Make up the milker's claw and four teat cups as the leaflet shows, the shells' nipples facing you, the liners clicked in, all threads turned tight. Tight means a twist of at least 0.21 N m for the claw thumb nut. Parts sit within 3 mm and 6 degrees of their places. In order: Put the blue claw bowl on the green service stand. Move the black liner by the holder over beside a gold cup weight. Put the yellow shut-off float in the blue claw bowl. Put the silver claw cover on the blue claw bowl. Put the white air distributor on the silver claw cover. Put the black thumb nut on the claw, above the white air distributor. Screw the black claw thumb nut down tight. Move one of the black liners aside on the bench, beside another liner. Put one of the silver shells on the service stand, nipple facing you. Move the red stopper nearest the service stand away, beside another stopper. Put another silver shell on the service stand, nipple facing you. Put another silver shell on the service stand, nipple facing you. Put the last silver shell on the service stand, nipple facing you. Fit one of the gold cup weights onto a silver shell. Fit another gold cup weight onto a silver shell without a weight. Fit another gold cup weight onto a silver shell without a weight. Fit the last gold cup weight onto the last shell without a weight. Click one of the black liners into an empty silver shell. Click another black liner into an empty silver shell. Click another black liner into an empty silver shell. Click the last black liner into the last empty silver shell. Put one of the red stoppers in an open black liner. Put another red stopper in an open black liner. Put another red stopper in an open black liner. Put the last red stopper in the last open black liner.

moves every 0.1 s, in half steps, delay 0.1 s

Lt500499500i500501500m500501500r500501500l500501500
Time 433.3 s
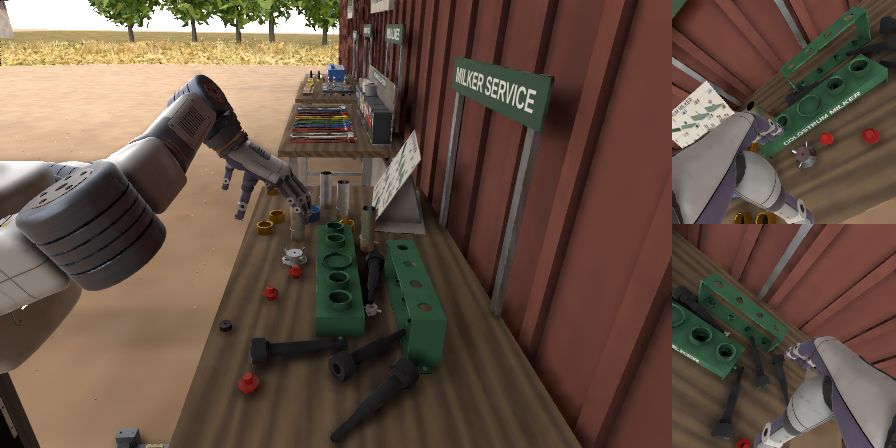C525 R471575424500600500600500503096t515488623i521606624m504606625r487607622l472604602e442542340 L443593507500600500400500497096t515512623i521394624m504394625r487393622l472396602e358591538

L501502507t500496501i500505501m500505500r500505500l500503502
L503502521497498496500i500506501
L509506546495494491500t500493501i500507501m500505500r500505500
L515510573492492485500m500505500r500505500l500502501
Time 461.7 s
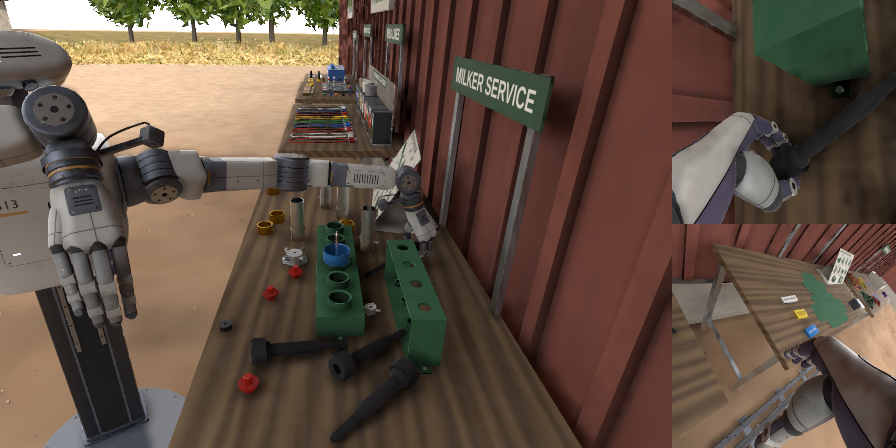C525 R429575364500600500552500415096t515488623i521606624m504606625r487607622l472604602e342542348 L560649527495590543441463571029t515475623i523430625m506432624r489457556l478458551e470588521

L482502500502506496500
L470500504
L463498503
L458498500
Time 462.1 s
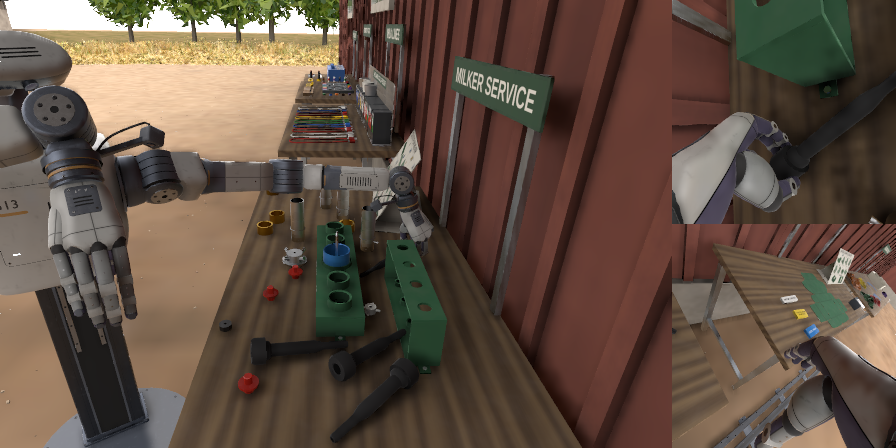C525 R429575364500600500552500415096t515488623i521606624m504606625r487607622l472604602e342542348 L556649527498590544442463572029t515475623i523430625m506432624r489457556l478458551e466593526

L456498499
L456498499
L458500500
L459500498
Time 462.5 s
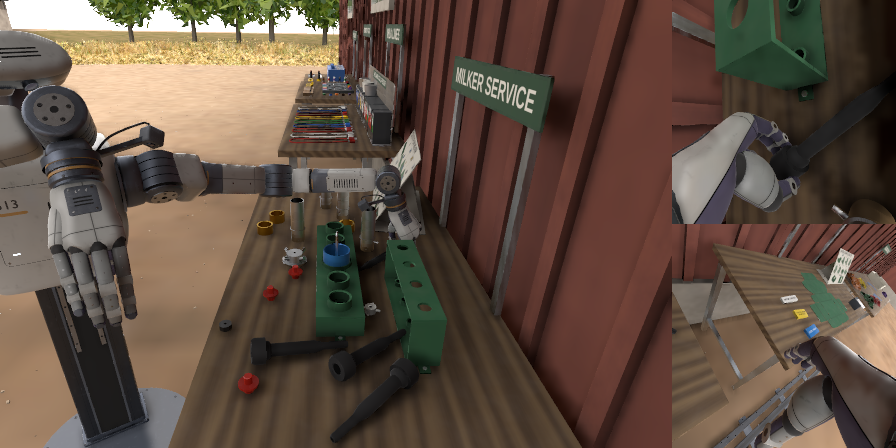C525 R429575364500600500552500415096t515488623i521606624m504606625r487607622l472604602e342542348 L547649527498590544442463572029t515475623i523430625m506432624r489457556l478458551e458599533

L459500498e466530517
L459500494e466530515
L460500490
L462500491501494503500t504460482m499518493
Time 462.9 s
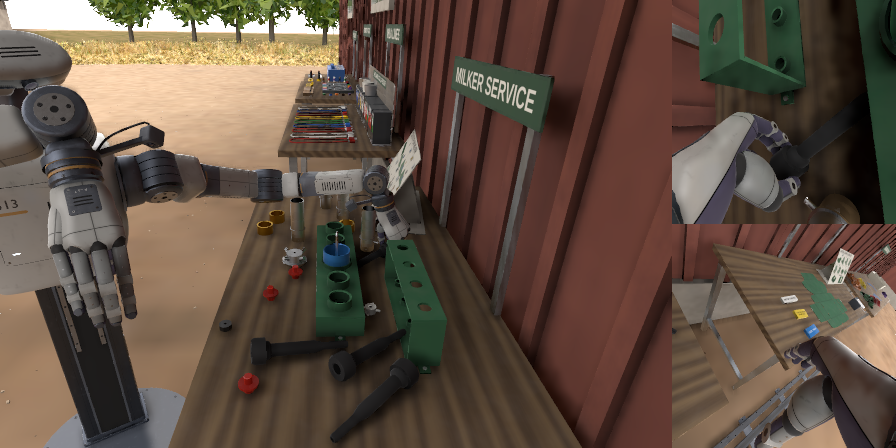C525 R429575364500600500552500415096t515488623i521606624m504606625r487607622l472604602e342542348 L539649526498590544442463572029t515475623i523430625m506432624r489457556l478458551e450605537

L460500495501486503500
L461500499500482500500
L462498502500480500500e468528507
L465500504500478500500e474536499
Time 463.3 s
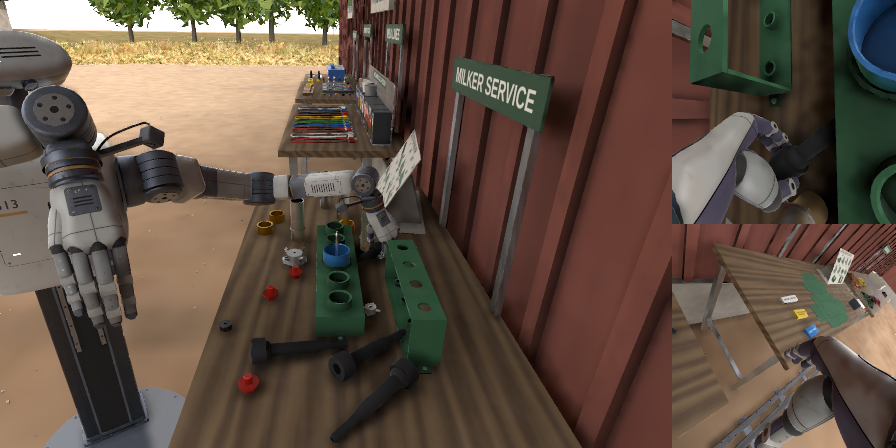C525 R429575364500600500552500415096t515488623i521606624m504606625r487607622l472604602e342542348 L531649526494590544435463567029t514475623i523430625m506431624r489457556l478458551e444608540

L471500502499476502500e479530497
L485500500499478502500
L501500494500482500500
L512500488500490500500
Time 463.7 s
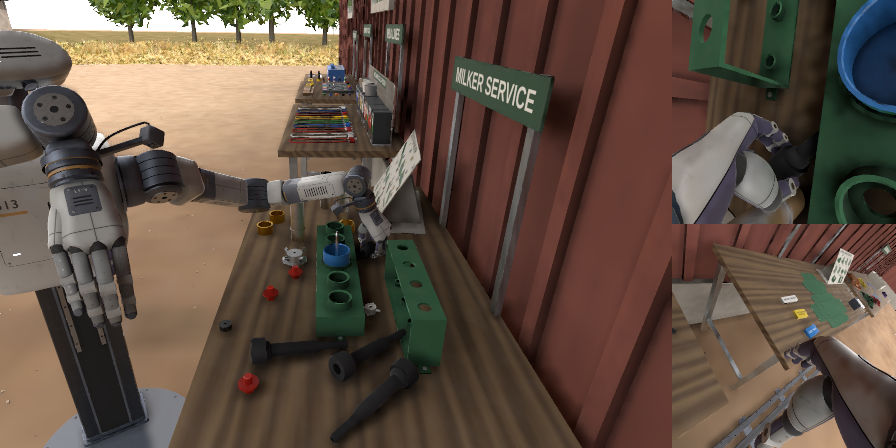C525 R429575364500600500552500415096t515488623i521606624m504606625r487607622l472604602e342542348 L526649526487590542426463556029t514475623i523430625m506431624r489457556l478458551e440613540

L518500484
L520498485
L521498483
L520500485
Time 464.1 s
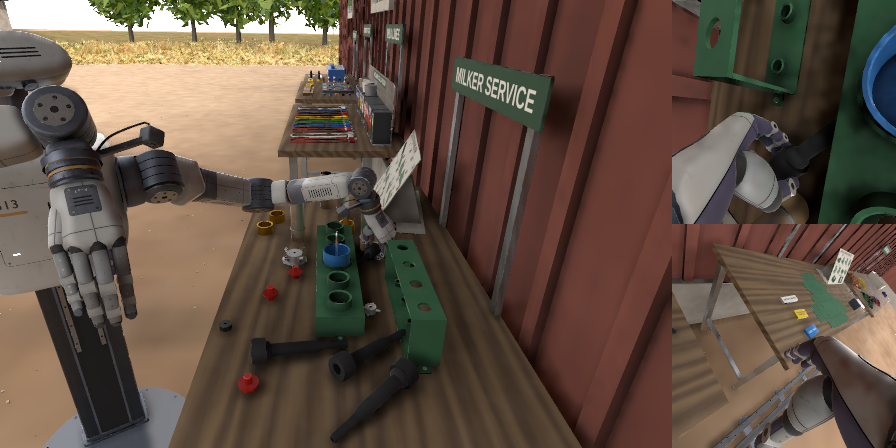C525 R429575364500600500552500415096t515488623i521606624m504606625r487607622l472604602e342542348 L530649523485590542424463553029t513475623i523430625m506431624r489457556l478458551e443612539

L520500485500498500500
L518500486500494500500t507461483
L516498485500490500500
L514500489500486500500
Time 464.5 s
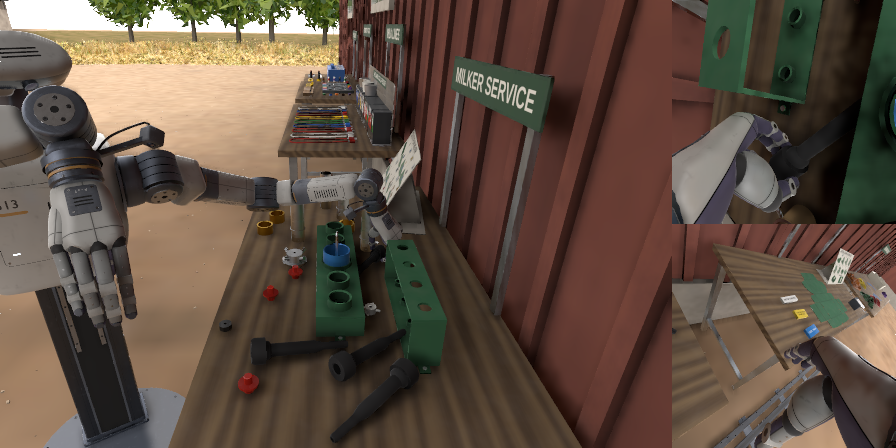C525 R429575364500600500552500415096t515488623i521606624m504606625r487607622l472604602e342542348 L533649520484590542423462551029t514475623i523430625m506431624r489457556l478458551e447611537

L511500492500484500500
L504500495500482500500
L502498496500482500500
L504500495500482500500
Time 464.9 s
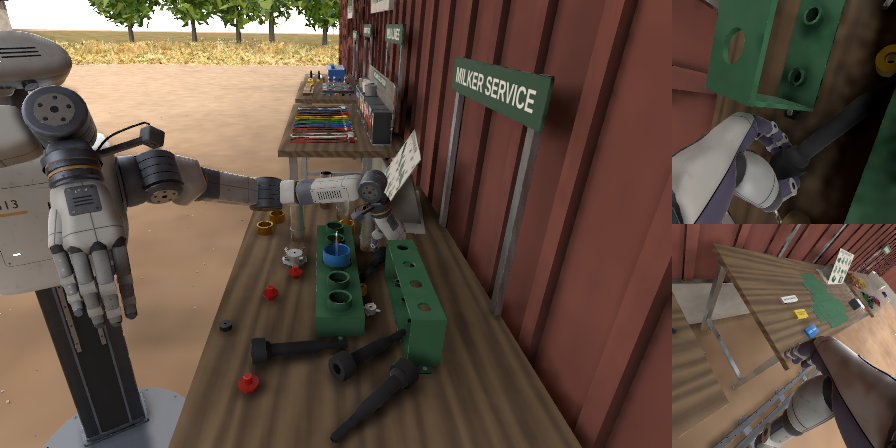C525 R429575364500600500552500415096t515488623i521606624m504606625r487607622l472604602e342542348 L535649518479589540417462542029t515475623i523430625m505432624r489457556l478458551e450610535

L507500494500484500500
L502500496500482500500
L496498498500480500500
L496498500500478500500
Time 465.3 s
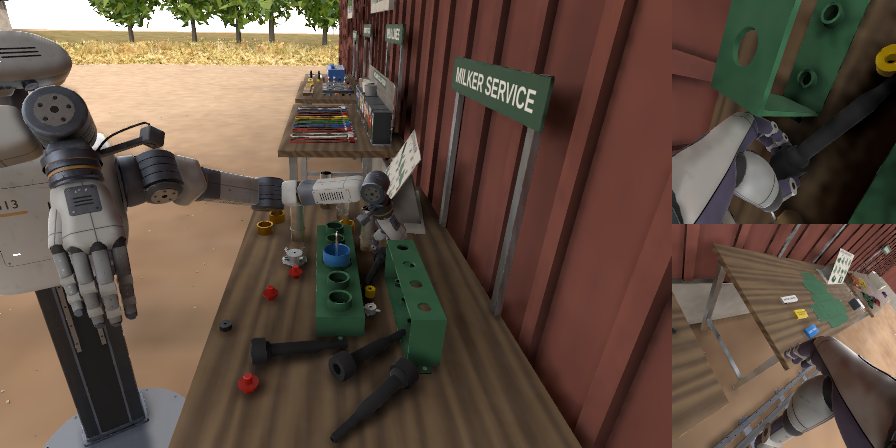C525 R429575364500600500552500415096t515488623i521606624m504606625r487607622l472604602e342542348 L535649517475589537413462531029t515475623i523430625m505432624r489457556l478458551e451610534

L496500498500478500500
L496500498500478500500
L494500499500482500500
L494498499500488500500
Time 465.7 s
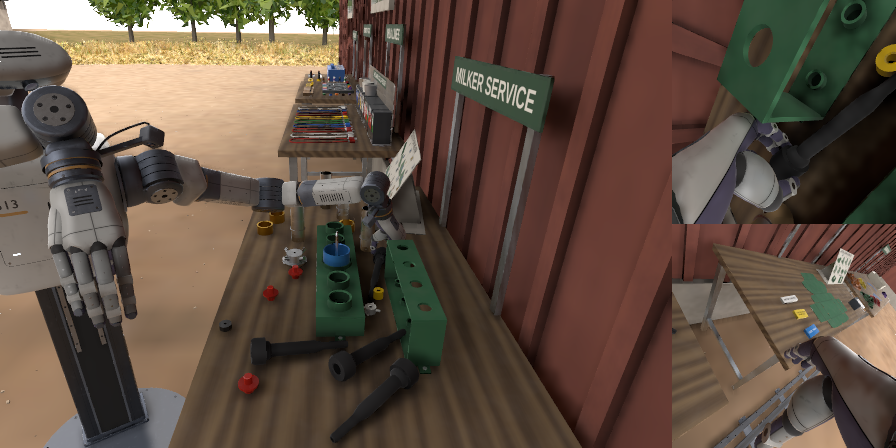C525 R429575364500600500552500415096t515488623i521606624m504606625r487607622l472604602e342542348 L534649517469589533409462517029t515475623i523430625m505432624r489457556l478458551e452610533

hold
L500500500
hold
hold
